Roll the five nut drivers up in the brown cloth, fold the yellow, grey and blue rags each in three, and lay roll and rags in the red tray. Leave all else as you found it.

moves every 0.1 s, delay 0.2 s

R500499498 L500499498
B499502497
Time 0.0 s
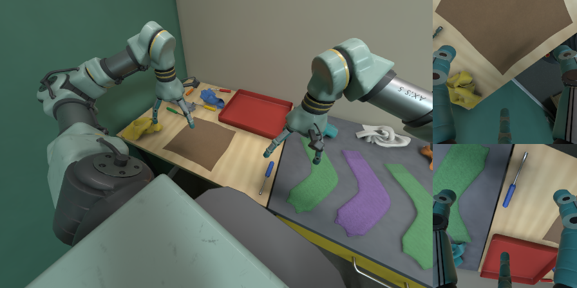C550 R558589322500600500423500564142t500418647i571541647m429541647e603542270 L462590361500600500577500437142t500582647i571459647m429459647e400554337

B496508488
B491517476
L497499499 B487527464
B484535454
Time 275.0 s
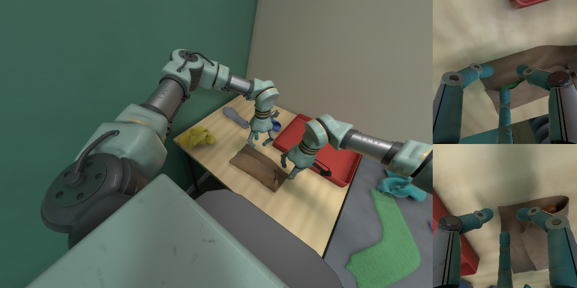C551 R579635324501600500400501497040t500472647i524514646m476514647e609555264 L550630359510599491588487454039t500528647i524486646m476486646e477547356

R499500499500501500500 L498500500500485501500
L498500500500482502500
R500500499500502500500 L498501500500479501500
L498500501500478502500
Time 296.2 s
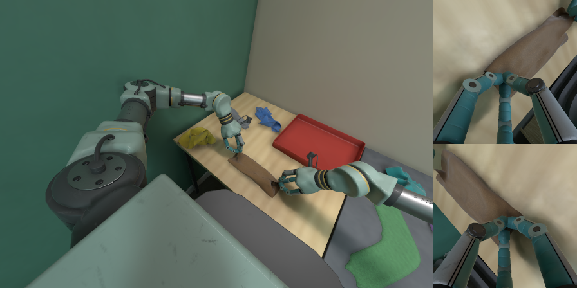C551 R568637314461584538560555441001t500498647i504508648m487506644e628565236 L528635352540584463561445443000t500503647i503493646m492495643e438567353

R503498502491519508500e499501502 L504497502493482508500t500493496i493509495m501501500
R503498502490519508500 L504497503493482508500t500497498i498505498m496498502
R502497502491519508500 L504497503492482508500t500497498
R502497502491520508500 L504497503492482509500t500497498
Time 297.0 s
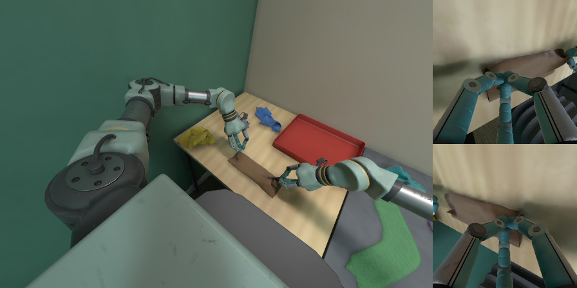C551 R570636316462585537513544411001t500498647i503508647m487506644e628567236 L530634354539585464589455488002t500505647i504493647m488494645e442567354

R502499502491520504500 L504500502495480509500t500497498
R502500502491520504500 L504500502495480509500
R502500502491520505500 L504500502495480509500
R503500502490520505500 L504500502496480510500e512495503
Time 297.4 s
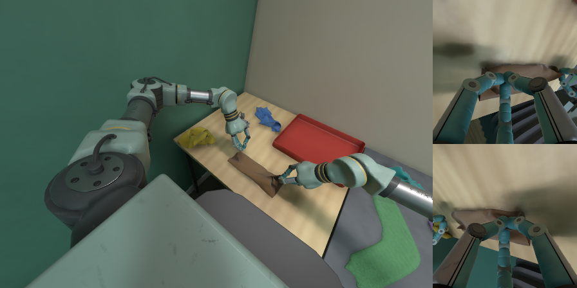C551 R571636317465587535487533406001t500498647i503508647m487506644e627567238 L532634356537587468593465514002t500505646i504494646m488493645e444566355

R503500502490520504500 L504501502496480510500t500497498
R503500502490520504500 L505500502496480510500t500501500i501502501m501500502
R502500502490520504500 L504500503495481509500
R502500502490520505500 L504500503495481509500m502501501
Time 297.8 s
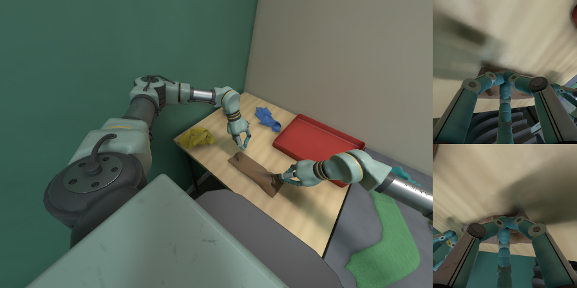C551 R572637319469589532462520409001t500498647i503508647m487506644e626568240 L533635357534589471590478539002t500506646i504494646m488493645e446565355

R502500502490520504500 L504501502495480509500m504502500
R503500502490520504500 L504501502496480510500m505503500
R503500502490520504500 L504500503496480510500t500500499
R503500502491521502500 L504500503498481509500t500501499i499502499m505503499
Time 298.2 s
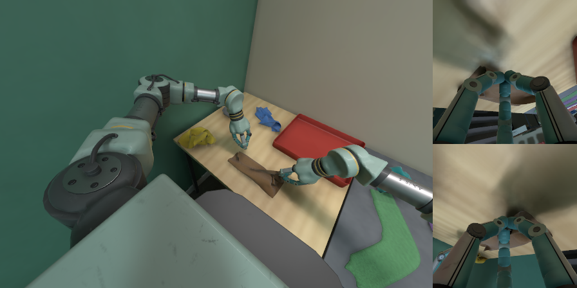C551 R573637320472592528440506420001t500498647i503508647m487506644e624568242 L535636359531591474579491561002t500508647i505494648m490494647e450565356

R503501502491521501500 L505501503500480509500t500499499i498502498m503501498
R503502503491521499500 L504503502501480509500t500495497i493505495m507504495
R503503503491521498500 L505503502502481509500t500491496i488507492m511506493
R503503503491521497500 L505504503502481509500t500493497i490505494m510505495
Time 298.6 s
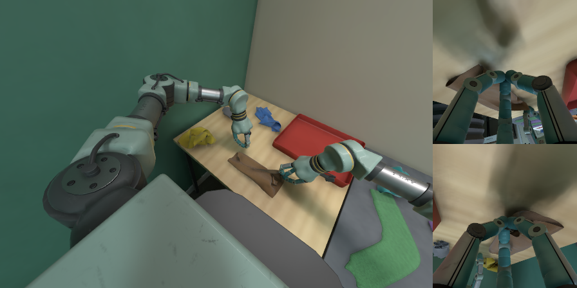C551 R574638321476594524421496438001t500499647i503508647m487506644e622568245 L536637360526594478562501578000t500509646i506496647m492496647e453564357

R503502503491520497500 L505503503502481509500t500497499i496502498m504501498
R503502503491520498500 L505503503502480509500t500498499
R503502503491521498500 L505503503503481509500
R503503502491521498500 L505503502503481509500
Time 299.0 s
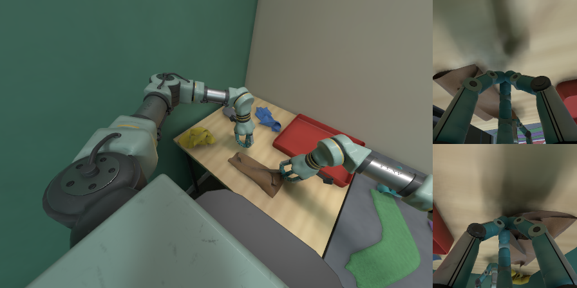C551 R576640322484597518408492461001t500499647i503508647m487506644e619567250 L537639362519597485541506591000t500508646i505496647m493497646e458564357

R503503503491521497500 L505504502503481509500m504502498
R504503504491520496500 L505504503503481509500
R505504505491519495500 L506506505504482510500
R506505505492516494500 L507506505506484509500
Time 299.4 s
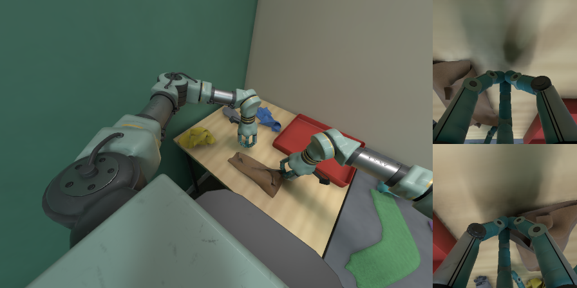C551 R577641323491599510401492488001t500499647i503508647m487506644e615567256 L539641364511599492517506598000t500508646i505496647m492496646e464563357

R506505505493513494500 L507506505506487508500
R505502503495508495500 L505502503505492505500
hold
hold
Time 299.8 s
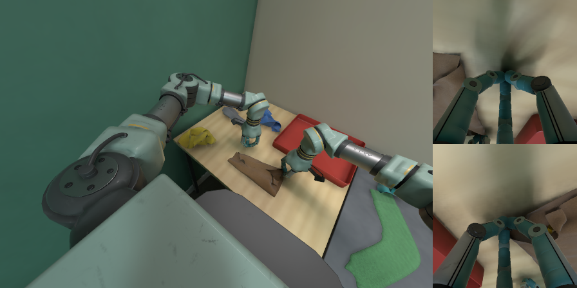C551 R579643325499600501400499508001t500499647i503508647m487506644e609566262 L541643366501600499498501600000t500508646i505496647m492496646e472563356

hold
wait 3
L499496497500504500500
L498493495499509499500t500502500i502499499m499499499
L497489493499515499500t500512500i511494500m491494500
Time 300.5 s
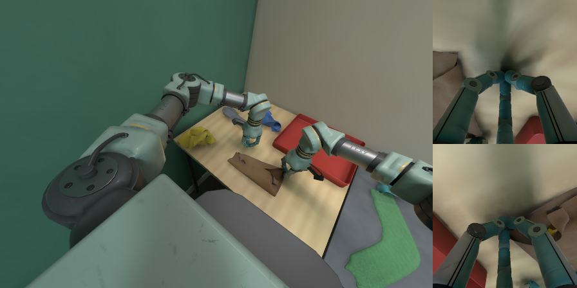C551 R580643326500600500400500509001t500499647i503508647m487506644e608566264 L541643367500600501496499600000t500508646i505496647m492496646e474563356

L496487492499519498500t500518500i517490500m486491500
L495485491499521498500i516491501m486492501
L494485491499522498500
L494486491499522498500m496498500
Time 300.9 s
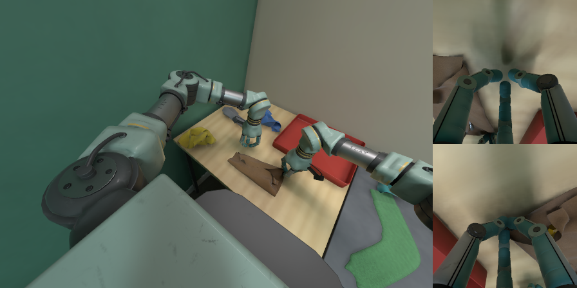C551 R580643326500600500400500509001t500499647i503508647m487506644e608566264 L540641365501600500512500599017t500518646i513491646m486492646e472561357

L494488490499522498500i501500500m499499500
L494491491499522498500
L495494490500522498500
L494496491501522498500
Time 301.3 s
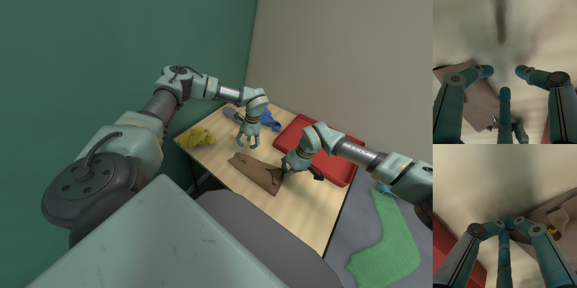C551 R580643326500600500400500509001t500499647i503508647m487506644e608566264 L538636362504600498538501592037t500526646i523486647m477487646e468558357

L495496490501522497500
L494495491501522497500
L494496490501522498500
L494496490501522498500
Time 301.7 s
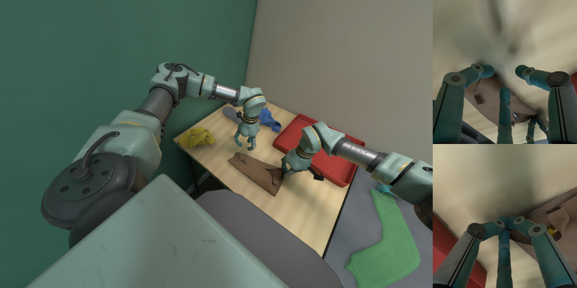C551 R580643326500600500400500509001t500499647i503508647m487506644e608566264 L536635359506600497562499578037t500526646i523486647m477487647e465556358

L495496490501522498500
Re498501502 L495496490501522497500e495494500
L495496491501522497500
L494496491501522498500
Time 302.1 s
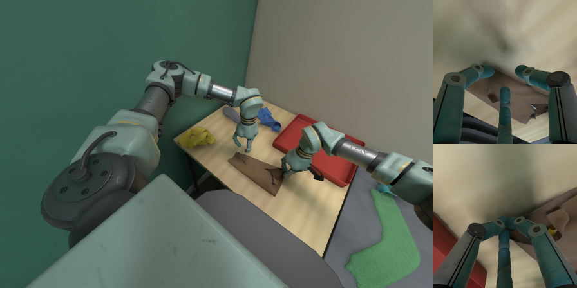C551 R580643326500600500400500509001t500499647i503508647m487506644e608566264 L535634356508600496581496558037t500526646i523486647m477487647e462555358

L494496491501522498500
L494496490501522498500
L495496491501522497500
L495496491501522497500
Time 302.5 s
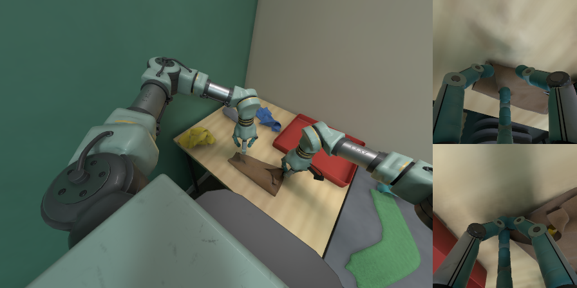C551 R580643326500600500400500509001t500499647i503508647m487506644e608565264 L533633353510599495594493533037t500526646i523486647m477487647e460552358

L495496491501522498500
L494496490501522498500
L494496490501522498500
L494496490501522498500
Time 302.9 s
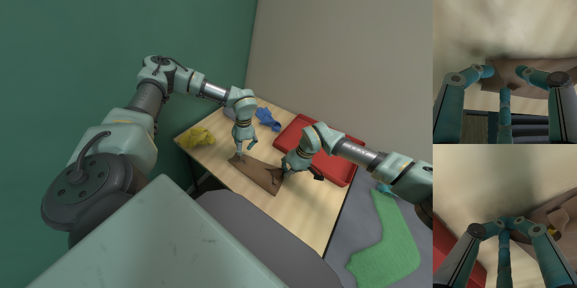C551 R580643326500600500400500509001t500499647i503508647m487506644e608565264 L531632350512599493599489506037t500526646i523486647m477487647e457551358

L495496491501522498500
L495496491501522498500
L495496491500521497500
L496496492500518498500
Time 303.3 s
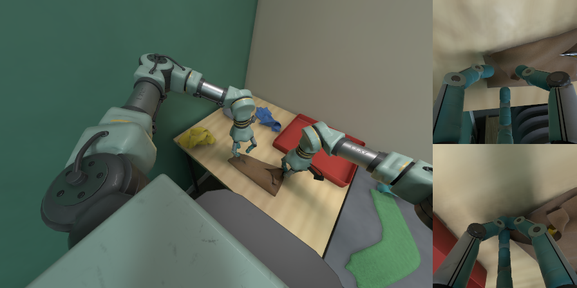C551 R580643326500600500400500509001t500499647i503508647m487506644e608565264 L529631347512599491597487479037t500526646i523486647m477487647e455550358

L497497493500513498500
L498498496501508499500
hold
hold
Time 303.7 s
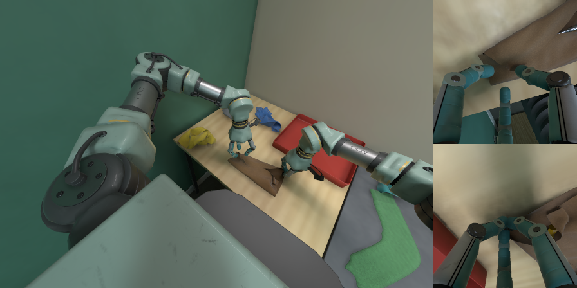C551 R580643326500600500400500509001t500499647i503508647m487506644e608565264 L527630345512599489589484457037t500526646i523486647m477487647e453549357

hold
L502499496501504501500t500504500i504499499m496497500
L504499493502509501500t500513500i511494499m489493500
L507499491503513502500t500520500i518490500m482490500
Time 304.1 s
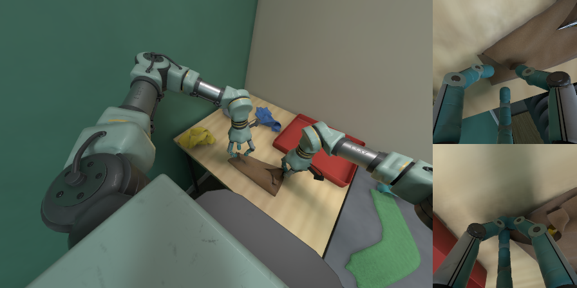C551 R580643326500600500400500509001t500499647i503508647m487506644e608565264 L527630344513599489587484454037t500526646i523486647m477487647e453549357

L507499490503514502500t500525500i522487500m478487500
L507499490503514502500t500526500i524486500m476486500
L507499490503515501500t500527500i525486500m475486500
L507499490503515501500t500527500i525486500m475486500
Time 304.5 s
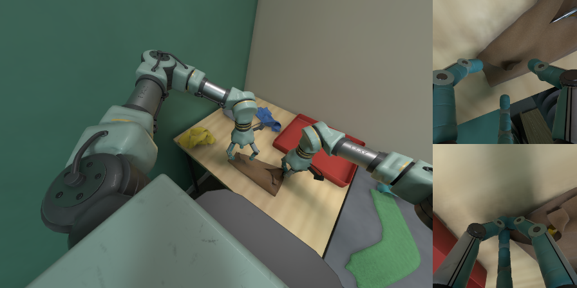C551 R580643326500600500400500509001t500499647i503508647m487506644e608565264 L529630342509599490579487441082t500550647i542476647m458476647e458548358

L507499490503515501500t500517500i518490499m482490499
L507499490503514502500t500508500
L507499489503514502500t500505499
L507499490503514502500
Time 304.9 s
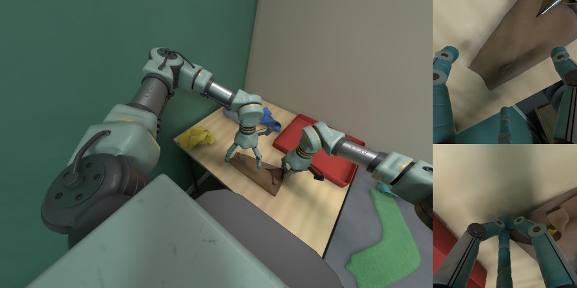C551 R580643326500600500400500509001t500499647i503508647m487506644e608565264 L531630339506600493567491426142t500579647i570460647m430460647e463547358

L506499490503515501500t500502500
L506499490503515501500
L506499490503515501500
L507499490503514502500t500499500
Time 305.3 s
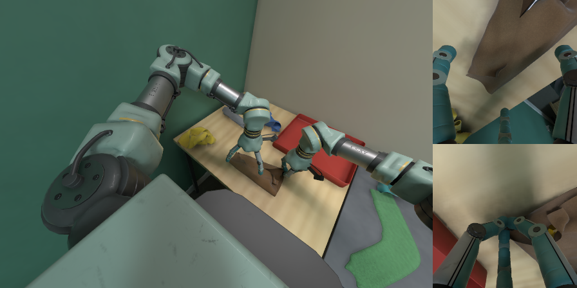C551 R580643326500600500400500509001t500499647i503508647m487506644e608565264 L534631336503600495553495415142t500583646i571459646m429459647e469545357

L507499490503514502500
L507501490503512501500
L505503492502510501500
L504506493501506500500
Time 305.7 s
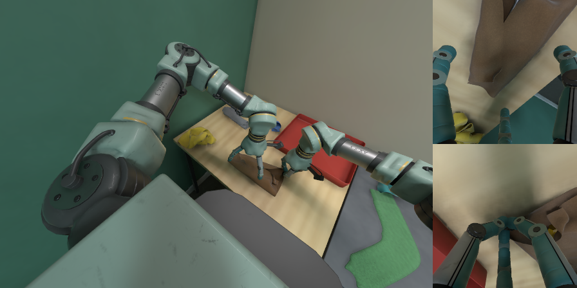C551 R580643326500600500400500509001t500499647i503508647m487506644e608565264 L536631333500600499537499407142t500582647i571459646m429459647e475543357

L502508495501503500500
L501509496e507504499
L501508497
hold
